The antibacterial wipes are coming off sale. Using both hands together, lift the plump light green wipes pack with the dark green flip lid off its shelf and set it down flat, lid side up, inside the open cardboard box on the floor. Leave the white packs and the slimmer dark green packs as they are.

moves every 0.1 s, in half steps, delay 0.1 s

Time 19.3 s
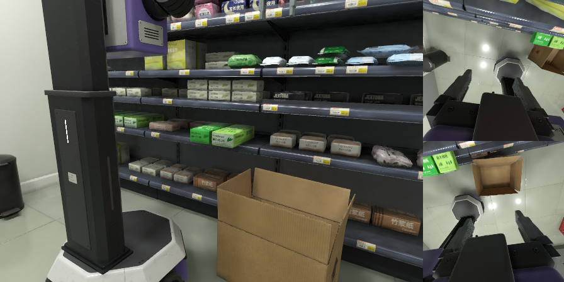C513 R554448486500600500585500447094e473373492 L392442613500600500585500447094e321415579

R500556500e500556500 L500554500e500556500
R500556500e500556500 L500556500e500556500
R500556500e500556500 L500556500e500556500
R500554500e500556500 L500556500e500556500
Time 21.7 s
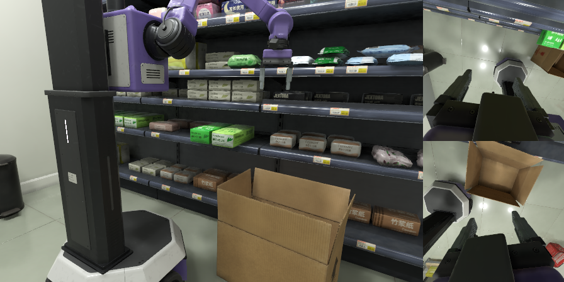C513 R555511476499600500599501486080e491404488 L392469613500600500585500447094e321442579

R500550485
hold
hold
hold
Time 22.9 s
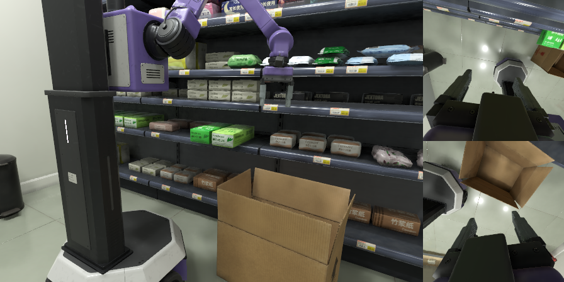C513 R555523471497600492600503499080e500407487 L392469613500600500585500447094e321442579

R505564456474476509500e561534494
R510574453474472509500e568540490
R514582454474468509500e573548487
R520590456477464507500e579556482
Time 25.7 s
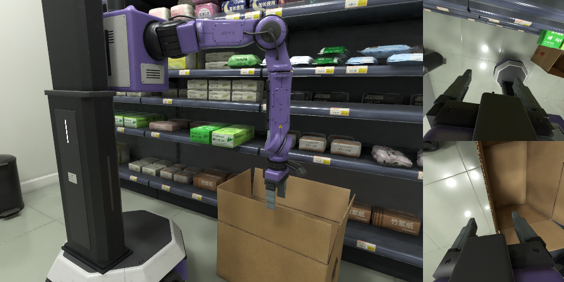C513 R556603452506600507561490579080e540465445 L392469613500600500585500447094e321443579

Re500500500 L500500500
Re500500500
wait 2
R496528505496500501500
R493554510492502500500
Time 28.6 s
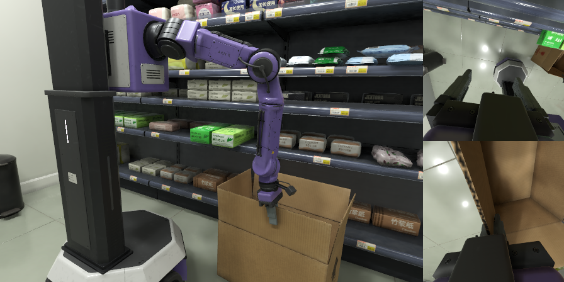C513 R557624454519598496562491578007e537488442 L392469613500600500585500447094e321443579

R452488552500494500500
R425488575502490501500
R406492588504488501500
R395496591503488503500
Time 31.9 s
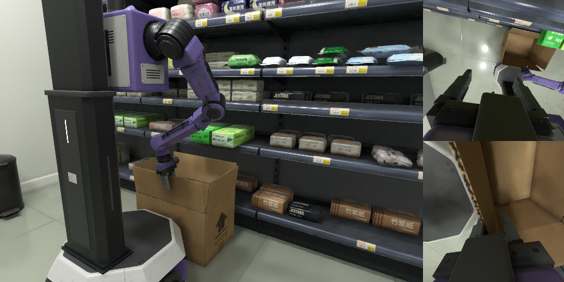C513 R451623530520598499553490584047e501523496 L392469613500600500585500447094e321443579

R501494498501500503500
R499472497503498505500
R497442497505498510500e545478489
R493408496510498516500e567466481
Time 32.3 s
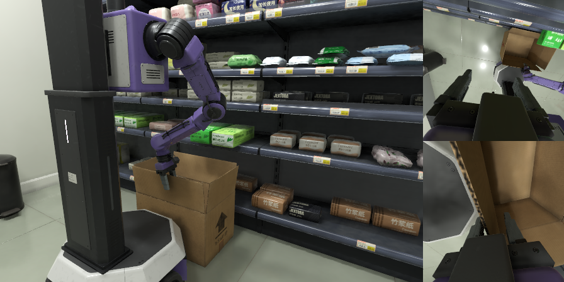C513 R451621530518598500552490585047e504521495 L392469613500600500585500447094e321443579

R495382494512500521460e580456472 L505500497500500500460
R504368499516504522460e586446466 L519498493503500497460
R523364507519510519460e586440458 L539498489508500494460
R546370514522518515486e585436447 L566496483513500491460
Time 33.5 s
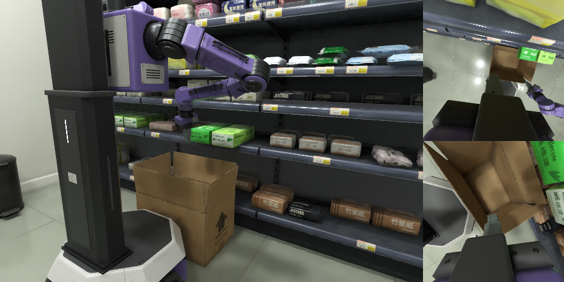C513 R475563537501594533579479558000e538490466 L424467606514597521585499447000e337433584

R587382529524532510500 L605492472519502485500e568474510
R587382529524532510500 L605492472519502485500e569476509
R587382529526534510500 L604492474520500483500e572474505
R589382530526534510500 L605492472522500484500e573474502
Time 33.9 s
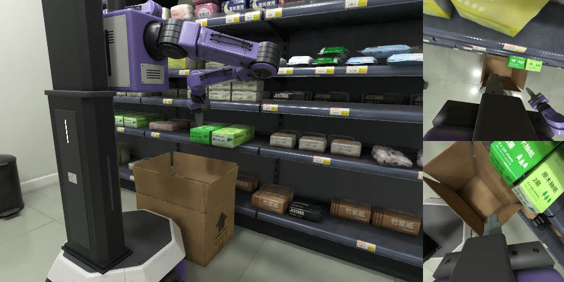C513 R489544542503589545589477539000e541479452 L441466601521592532585499447000e348429585

R589380530524532510500 L605492472522500484500e576474498
R588380527524532510500 L605492472522502484500e580476493
R586380527524532510500 L605490472520502483500e581478489
R587380525526532510500 L603490471520500483500e581480487
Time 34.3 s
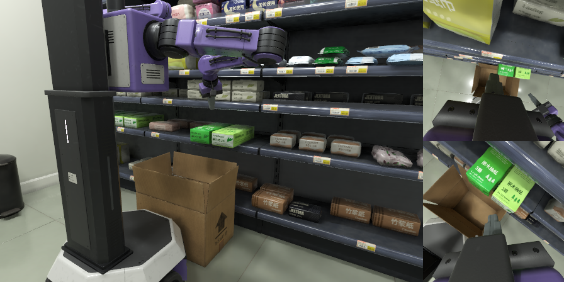C513 R503525547507582556596478519000e539472441 L458465597529586542584498447000e361424584

R588380527526532510500 L603490471519500485500e584482484
R589380525526532510500 L603490473521500486500e586484478
R588380527526532510500 L604490474521500486500e587486475
R589380525524532510500 L604490474522500484500e587490470
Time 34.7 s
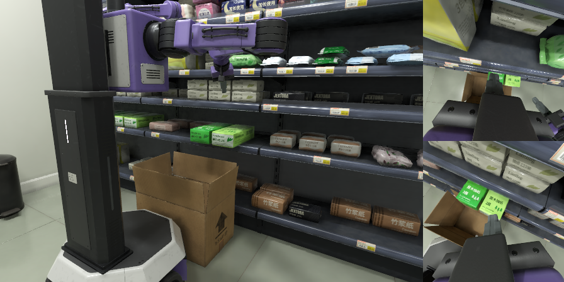C513 R517505551514574566599483498000e537468435 L475464592535578551584498446000e375421581

R589380525524532510500 L605490472522502484500e587492468
R589380525524532510500 L603490471522502484500e586496464
R589380525526532510500 L603490471520502483500e588500460
R589380525526532510500 L603490471520500483500e586506458
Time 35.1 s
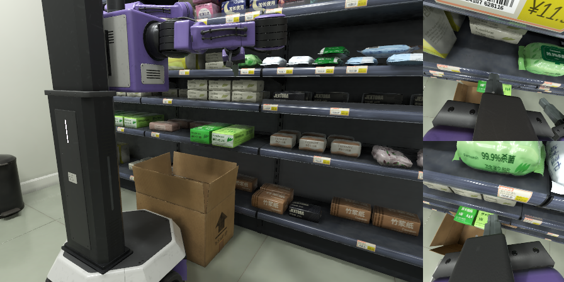C513 R532486555522566572597490479000e537466435 L492462588541569560584497446000e390420575

R589380523526532510500 L603488471521500486500e586510453
R589380523526532510500 L603488471521500486500e587516449
R578394520523530507500 L589488475519502487500
R551430511515520505500 L560492483514502490500
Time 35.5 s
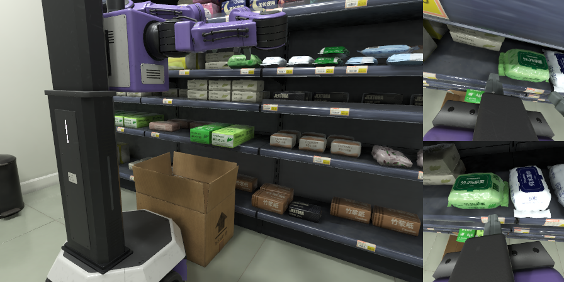C513 R546466559532557576592500461000e539464440 L508460583546559567584497445000e404423568

R525464506 L530496492
hold
hold
hold
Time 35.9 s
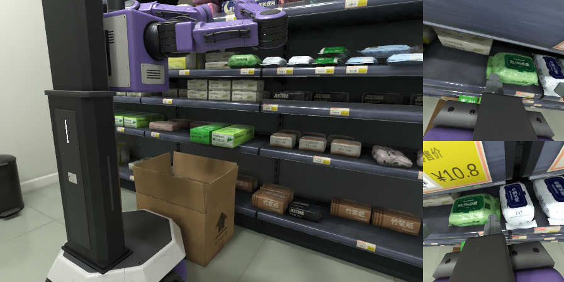C513 R551460560536554576589504455000e539463441 L514460582548554569583496445000e407423565

R515514528501502498500 L516514528
R528528553 L531528556501502498500
R540540573503504499500 L543540578e525548520
R545544579 L547542584503504499500e527554521
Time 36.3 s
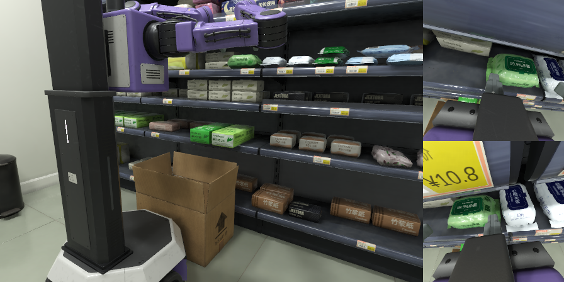C513 R554462565537553576589503455000e540463446 L517462586549553569583496444000e409427567

R543542576 L547542579
R540540569e508518561 L544538568
R530540559502498501500 L538540554501502498500
R518542550501496503500 L534540538499504497500
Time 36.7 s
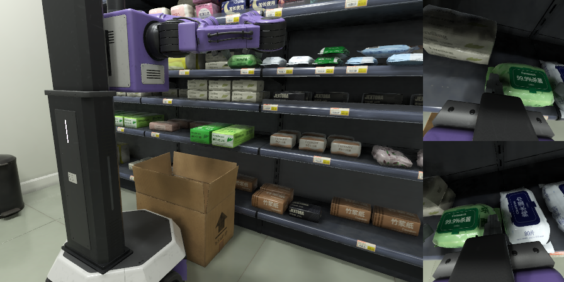C513 R561469577538553576588504454000e542466456 L524469599550553569582496443000e414436568

R498532539503492505500 L535530517497508495500
R482520532505488506500 L535518500496514492500
R478512525504486508500 L531512493496514492500
R480510519 L524508491495512494500
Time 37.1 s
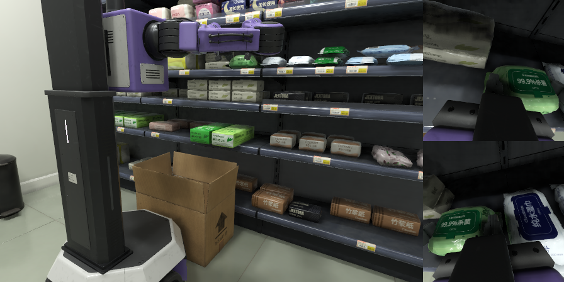C513 R560473582533552579590506458000e542467459 L529473602554552566580493440000e416439569

R474508511501492504500 L505508489
R461508503 L485508487
R447508496501498503500 L465508485498504499500e462480528
R433508494 L448506484
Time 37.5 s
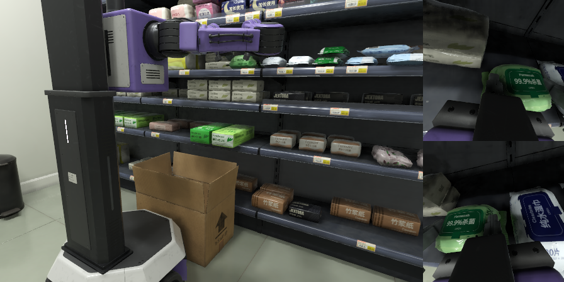C513 R557473583530552580592508461000e542467458 L529473600557552563577491437000e413437571

R423508491 L439506481
R419508490 L435502480498502499500
R432508490 L447502482498502499500
R454508492497498503500 L460502488
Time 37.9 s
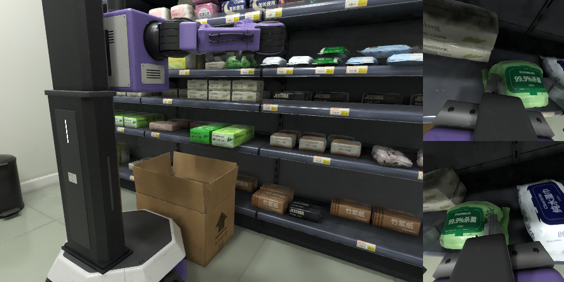C513 R547473581530551580591508460000e542466456 L519473598558552563577491436000e404432576

R493508487490500505500 L463504505492500506500
R529510480482502509500 L455506524484498512500e463498524
R556508469477502512500 L446504538481498515500e458502529
R565506466475502513500 L443504543478496516500e457506531
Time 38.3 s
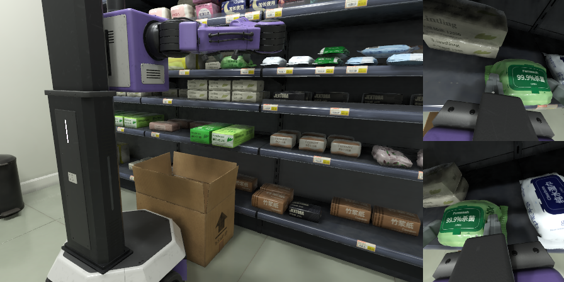C513 R547473578530556577591509459000e542465455 L512474599556556561577491437000e398431579

R553506472481502509500 L456502535
R533504481 L478500518491498508500
hold
hold
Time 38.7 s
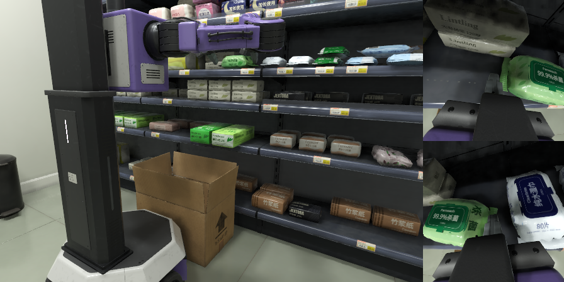C513 R555474574528564571590509457000e542464455 L506474604552564557578491439000e394431581

hold
hold
R500500500 L500500500
hold
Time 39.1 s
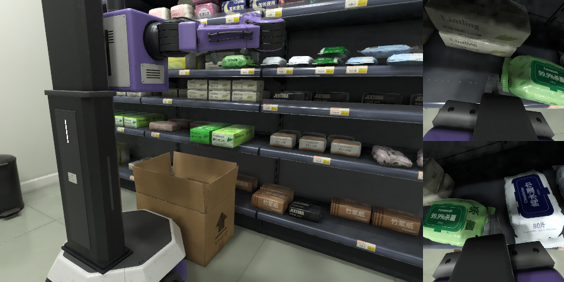C513 R555474574528565571590509457000e542464455 L506474604551565556579491439000e394431581

hold
hold
R504512499499510502500 L516512515499510502500
R509526499497520501500e501510509 L533524529497520501500
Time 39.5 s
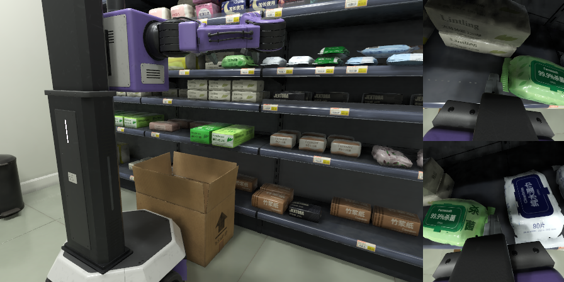C513 R555474574528565571589509456000e542464455 L506474605552565556578491438000e395431582

R511536497497528501500 L546534541497528501500
R508538500497528503500 L548536542496530501500
R495524509501518504500 L546526520495526496500
R480512519504504508500 L544512495494522494500
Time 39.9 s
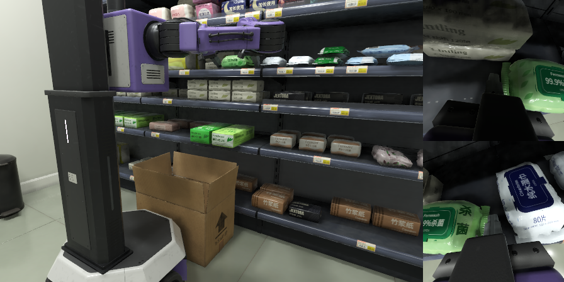C513 R556480574537566565582510444000e542466457 L514480611559566546568490427000e397439584

R468504530508492509500 L541504475493518489500
R462500534510486509500 L540500466493516489500e514524502
R459500538510484509500 L540498464491516489500
R457498537509484511500 L538498464491516489500
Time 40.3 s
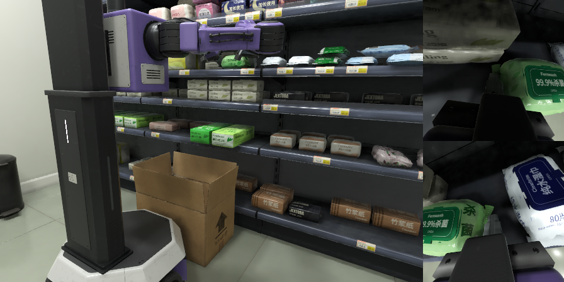C513 R552480578531565570584516448000e542466459 L520480607566565538560484422000e400443585

R461498532508486509500 L533498466492514491500
R465498525506490508500 L526498470494510494500
R469492511505492506500 L514492469
R468486496 L501484463
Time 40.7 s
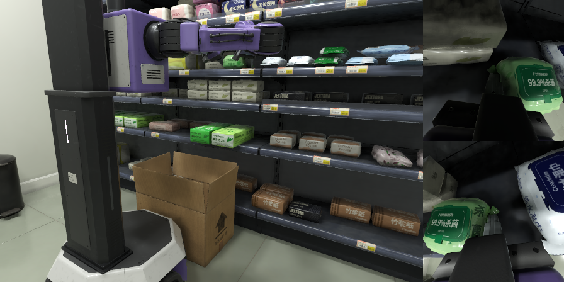C513 R548480581525564573586521453000e542466461 L524480604570564532556480419000e401445584

R463476478501494503500 L488476450
R456466459501494503500e499496470 L476470436496500499500e479470500
R449466442498490506500 L465468418493496502500e476460495
R442470432493486508500 L454470404490492505500e476454490
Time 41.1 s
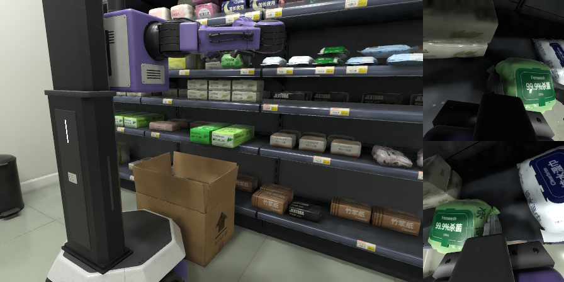C513 R543477575523564573586521454000e542465456 L520476597570564532556478420000e398440585

R438476424491484510500 L447476394489490507500e478448485
R433482419491484510500 L442484388487488509500e479446481
R429494411490484512500 L440496383487488509500e482448478
R424504406488484511500 L435508379484488510500e482450476
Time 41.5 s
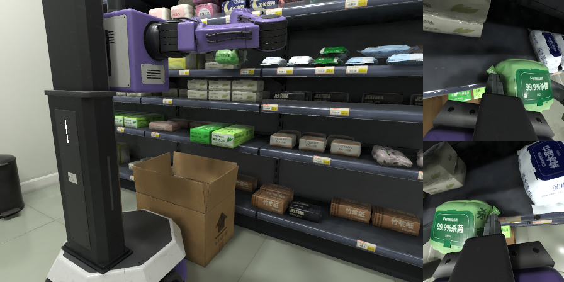C513 R535474562515569571588523459000e540464445 L510473581565569533563477426000e393431582

R421514404486484512500 L431518378484488510500e482454476
R414520406483484514500 L423522382482490511500e482458478
R402524424478486518500 L413524402474492515500e469470491
R391522446470488522500 L403524426469494520500e456484507
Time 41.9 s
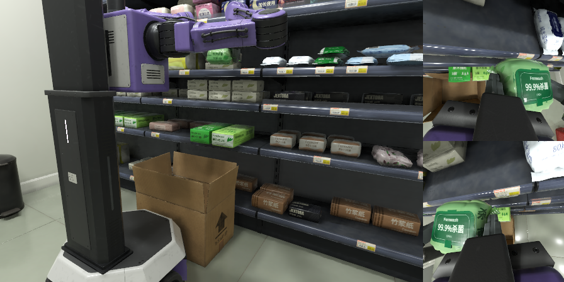C513 R524477546505576565590525463000e537464434 L498477563558576530569474432000e389424579

R388518478465492527500 L400520463464496522500e442502524
R393514502463494526500 L407516490461498524500e437516533
R419508511473496519500 L435508501470500516500e452518527
L466504500482500509500e476514516
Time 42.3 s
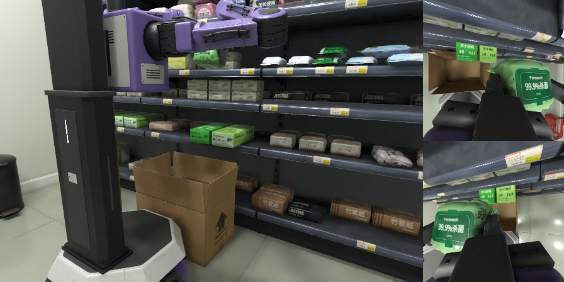C513 R508480544494587549587529461000e540462443 L482480560548586516573470439000e379425583

R474500502
hold
R489498503
hold
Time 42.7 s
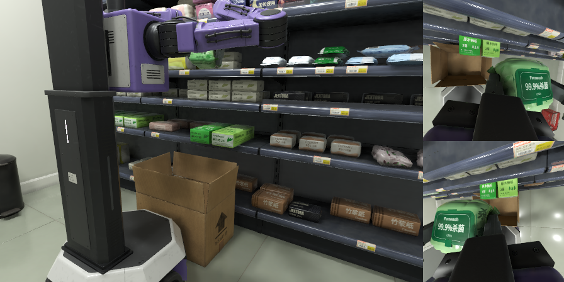C513 R507480544493588547587529460000e540462445 L481480560546588514574471440000e378426584

hold
hold
hold
hold
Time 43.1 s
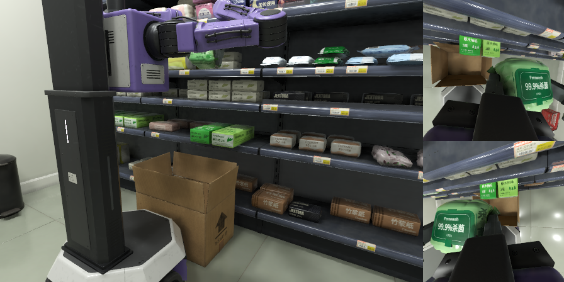C513 R507480544492588547587529460000e540462445 L480480560546588514574471440000e378426584

hold
hold
hold
hold
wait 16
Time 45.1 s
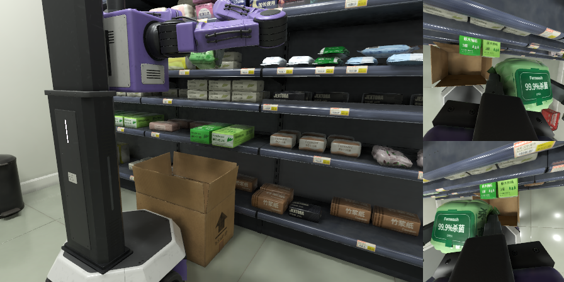C513 R507480544492588547587529460000e540462446 L480480560546588514574471440000e378426584

hold
hold
hold
hold
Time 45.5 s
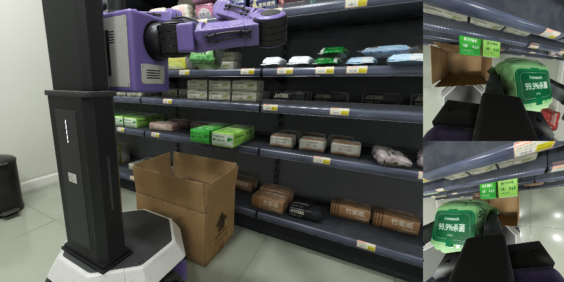C513 R507480544493588547587529460000e540462446 L480480560546588514574471440000e378426584

hold
hold
hold
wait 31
R462516520501500504500 L478518510498500499500
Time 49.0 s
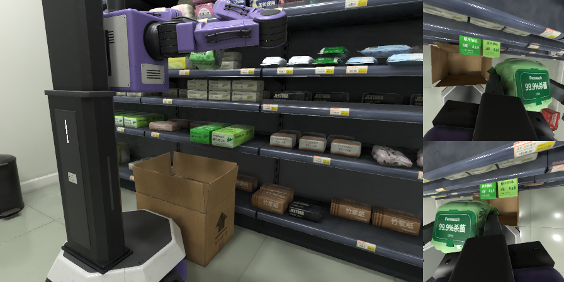C513 R507480544493588547587529460000e540462446 L480480560546588514574471440000e378426584

R436536537 L452536527
R413554551499498504500 L428554543496500501500e427538534
R403558558499498504500 L420560549
R403560558499498504500 L418562548
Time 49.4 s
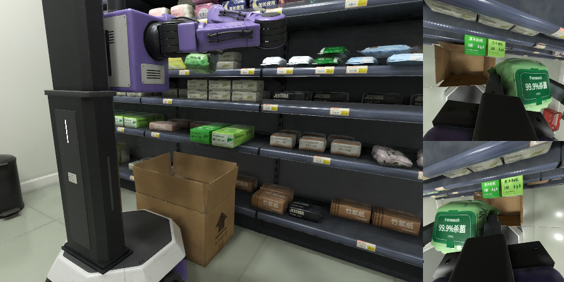C513 R497488550492589546587529459000e542462455 L471487566545588513575470440000e368431588

R403560556e499514604 L421562547496502501500
R404560554501498504500e495520603 L421562545
R407556551501498504500 L424560543496500501500
R429540539501498504500 L444544531
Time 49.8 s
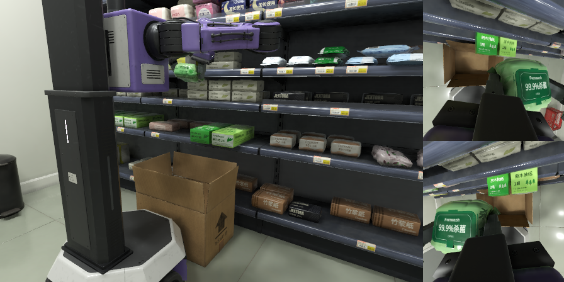C513 R483498559491589544587529459000e541464471 L457497575545589511575470440000e352439592

hold
R479506508
R489500503
hold
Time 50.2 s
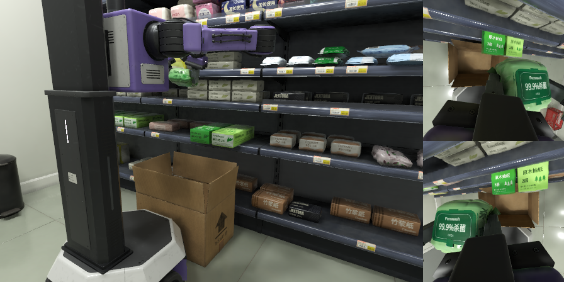C513 R479501561491589544587529459000e540465476 L453500577544589511575470441000e348441592

hold
hold
L504498493
hold
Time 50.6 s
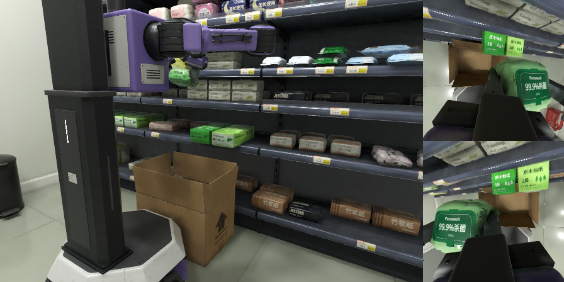C513 R479501561491589544587529459000e540465476 L453500577544589511575470441000e348441592

hold
Le505474491
L506498494498502499500e508442475
L506498494e513412458
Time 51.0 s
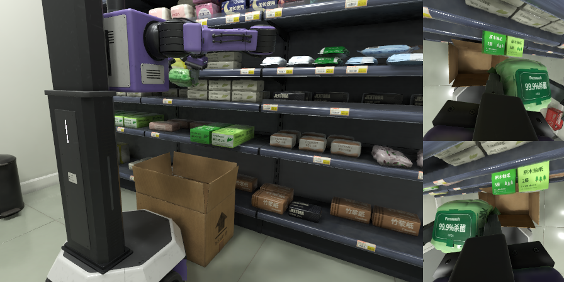C513 R479501561490589544587529459000e540465476 L453501577544589511575470441000e348438590

Le517400445
Le522396436
Le527398427
Le533402420
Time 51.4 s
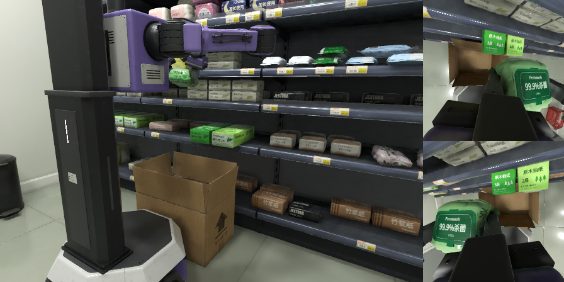C513 R479501561490589544587529459000e540465476 L453501577544589510575470440000e351422581

Le537408415
Le541418414
L505496497e543428415
Le541442423
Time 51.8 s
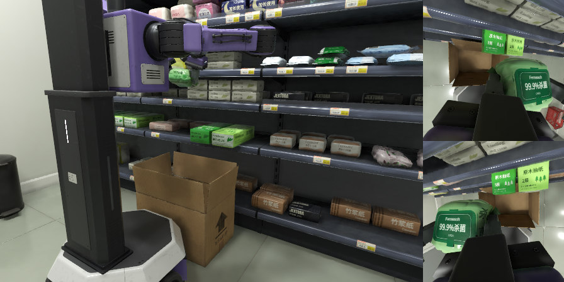C513 R479501561490589544587529459000e540465476 L453501577544589510575470440000e357409568

hold
L507496498
hold
hold
